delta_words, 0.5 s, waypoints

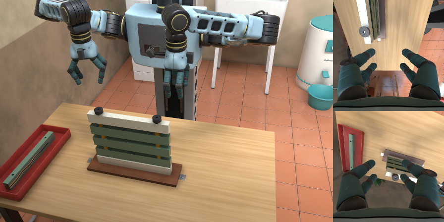R -275 507 879, 0 100 0, 100 0 3, 55, tips 19 -35 131, 19 36 131, -19 36 131, -19 -35 131. L 15 508 801, 0 100 0, 27 0 96, 55, tips 19 36 131, 19 -35 131, -19 -36 131, -19 35 131. Base. Camera 839, -2 60 80, 100 4 0

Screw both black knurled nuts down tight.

done
